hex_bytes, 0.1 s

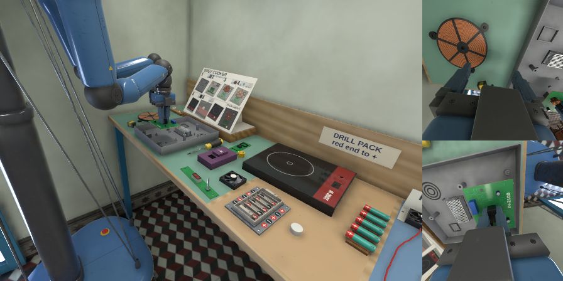R -194 330 886, 0 100 0, -76 -1 -65, 17. L -289 323 1133, 0 100 0, 65 0 -76, 94. Base. Camera 1295, 3 43 90, 100 -7 0

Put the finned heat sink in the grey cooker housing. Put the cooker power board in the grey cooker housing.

7B679087A800800800E108047FE7FC800800800000800800800
